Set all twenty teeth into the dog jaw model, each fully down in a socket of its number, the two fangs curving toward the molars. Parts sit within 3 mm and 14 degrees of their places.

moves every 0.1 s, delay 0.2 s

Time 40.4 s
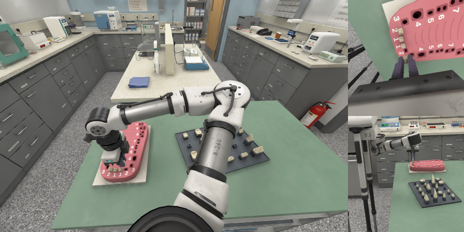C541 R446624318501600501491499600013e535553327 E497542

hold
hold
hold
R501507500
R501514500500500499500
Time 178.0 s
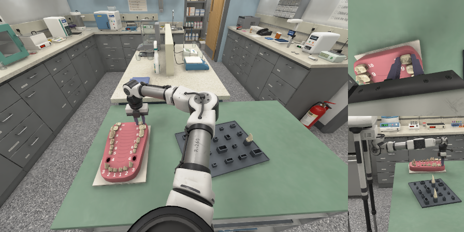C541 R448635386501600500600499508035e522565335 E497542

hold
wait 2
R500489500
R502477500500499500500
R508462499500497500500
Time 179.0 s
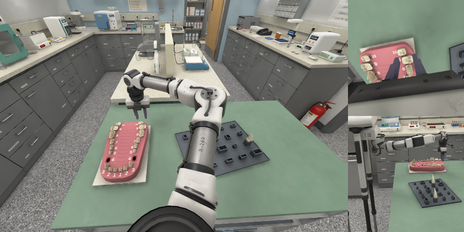C541 R456618385500600501598500518035e529556330 E497542

R568490488500475500500e552499470
R570497488499475499500e550502467
R570500488499475499500e545503466
R570500487499475500500e543505463
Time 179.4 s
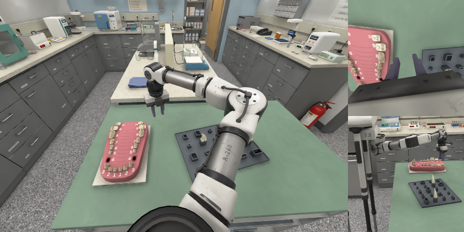C541 R483613381500600501587499550035e550555319 E497542

R569500487500475500500e540507462
R569500488500475500500e535508463
R569501488500475499500e531509463
R570500488500475499500e527508463
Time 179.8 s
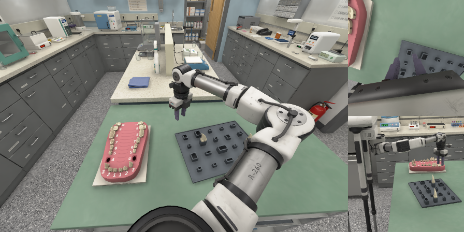C541 R512613377500600501564499577035e567557303 E497542

R569500488500475500500e524507463
R570500488500475500500e520507466
R570500488500475499500e517507468
R569500488500475499500e514507471
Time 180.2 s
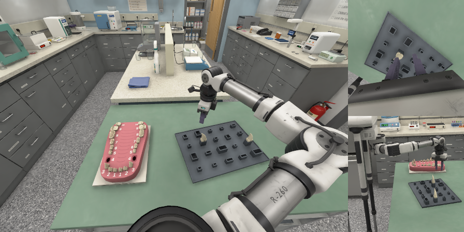C541 R537613373500600501538499593035e576560292 E497542

R569500488500475499500e511506476
R570501488500475499500e509506479
R570503488500475499500e507506483
R567505489500477500500e505507486
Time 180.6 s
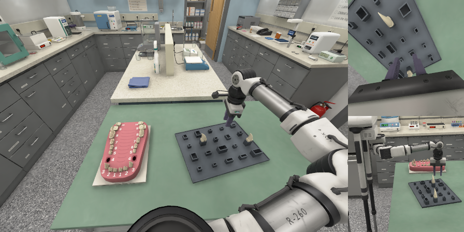C541 R566613368500600501503499600035e582563280 E497542

R561508489500481500500e504508491
R546513492500488499500
R530518495
R514518498500498499500
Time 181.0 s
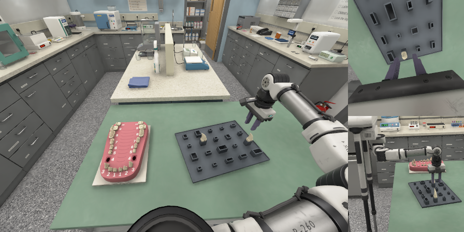C541 R594616364500600501473499596035e585567273 E497542

R505514499
R500507500
R500503500
hold
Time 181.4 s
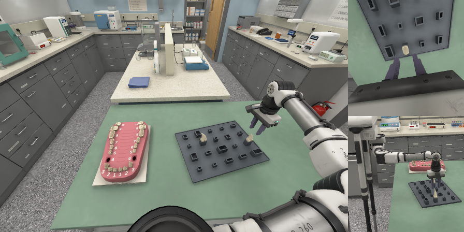C541 R598622363500600501471500596035e585570273 E497542

hold
R500511500500501500500
R500523500
R500534500e501513498
R500535500
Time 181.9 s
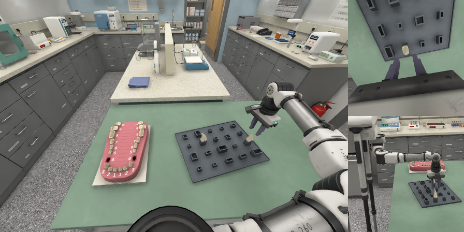C541 R598623364501600501472499596035e585571273 E497542

R499528499
R499518500
R500509500
hold
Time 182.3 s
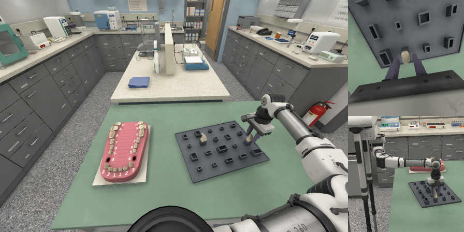C541 R598636363500600500472500596035e586577273 E497542

hold
R500499500500500500465
hold
hold
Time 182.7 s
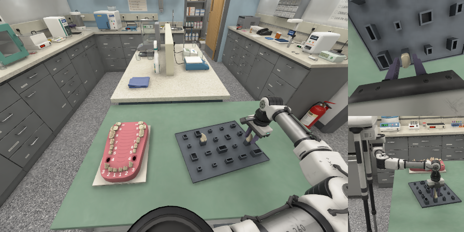C541 R598638363500600501472500596035e586578272 E497542

hold
hold
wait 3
R500491500
R500481500
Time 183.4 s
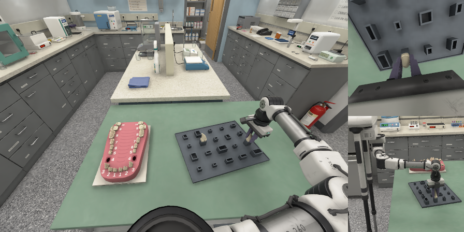C541 R598638363500600501472500596020e586578273 E497542

R499468500
R496460499500501500500e499478499
R483458497500504500500e499475496
R467462494500507500500e500478493
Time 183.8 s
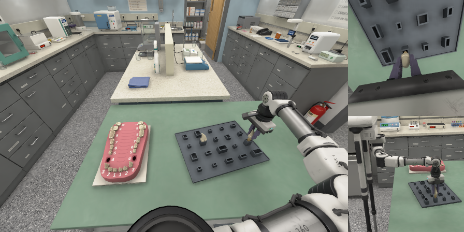C541 R597627363500600501473499596020e586572272 E497542

R450473492500512500500e501486490
R439482490499517501500e500487492
R434492488499520501500e500491494
R432496488499521501500e499492499
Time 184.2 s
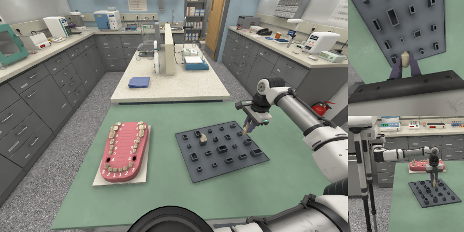C541 R582616360501600501485499599020e586566270 E497542

R432499488500521501500e498493504
R431500488500521501500e497492507
R431500488500521501500e495491513
R431500488500521501500e493489518
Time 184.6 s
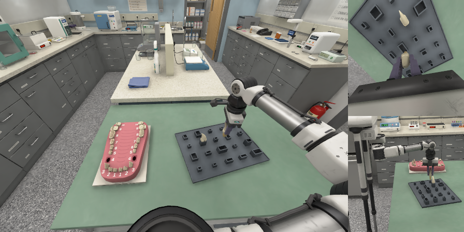C541 R552614354501600501518499598020e585562269 E497542

R432500489500521501500e491489523
R432500489499521501500e489487527
R432500488499521501500e486487531
R432501488500521501500e482486534
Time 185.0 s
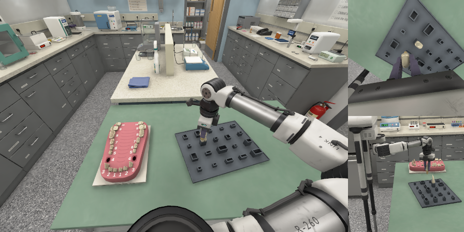C541 R528614350501600501542499591020e583558275 E497542

R432500488500521501500e478485537
R432500489500521501500e473484541
R432500489500521501500e469491545
R432500489500521501500e467502548
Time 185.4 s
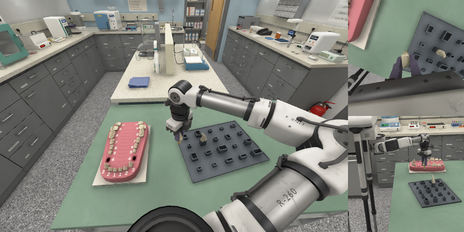C541 R500614344501600500567499574020e575552289 E497542

R432500488500521501500
R433500488500521501500
R433500489500521500500e451503545
R433500489500521500500
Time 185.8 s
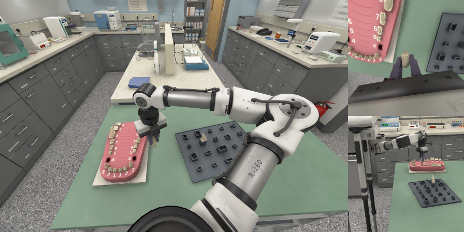C541 R472614339501600501586499552020e561550307 E497542

R433501489500521501500
R433502489500520501500e440501532
R436505488500517501500e440513530
R442509490500513500500e444511523
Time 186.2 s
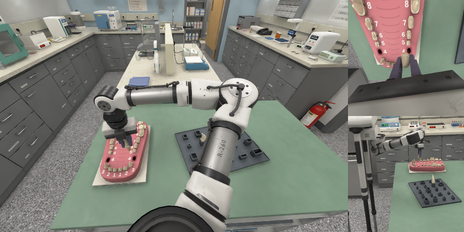C541 R442614333500600500598499521020e532549327 E497542

R457514493500508500500
R473517496500504501500
R488516498
R497513500
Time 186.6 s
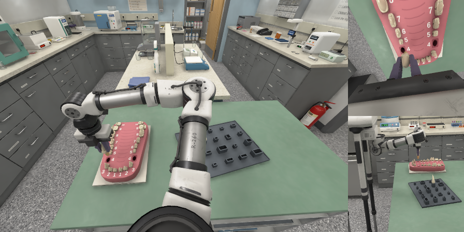C541 R423619329501600500600499508020e514554334 E497542

R500507500
hold
hold
R500507500
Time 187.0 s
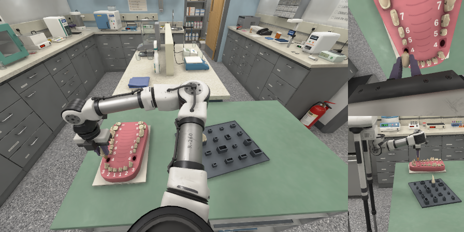C541 R422623329500600500600500508020e513556335 E497542

R501514500
R501517499500500499500
R501516500
R500515500e498506502
R500516500e499504501
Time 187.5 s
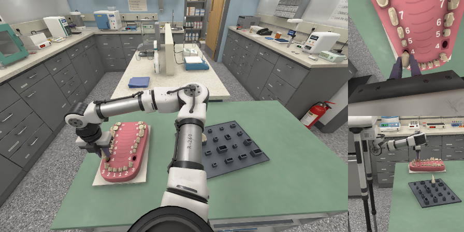C541 R422628329501600500600499508020e512559335 E497542

R500514499
R500512499
R499507500
hold
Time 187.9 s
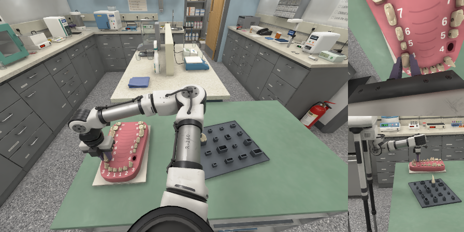C541 R422634329501600500600499508020e512560336 E497542

hold
R500503500500500500510
R500503500500500500508
hold
hold
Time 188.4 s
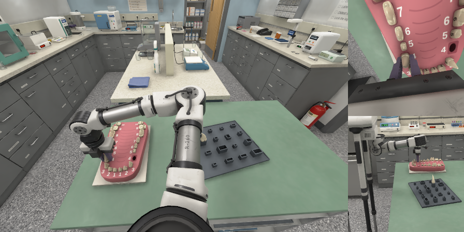C541 R422635329500600500600499508020e511561336 E497542

hold
hold
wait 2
R500490500
R500478500
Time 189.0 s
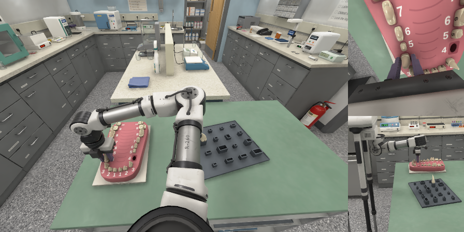C541 R422635329501600500600499508028e512561336 E497542

R500465501
R501459501e504480495
R508462503500498500500e511480493
R519471505500495500505e520486492
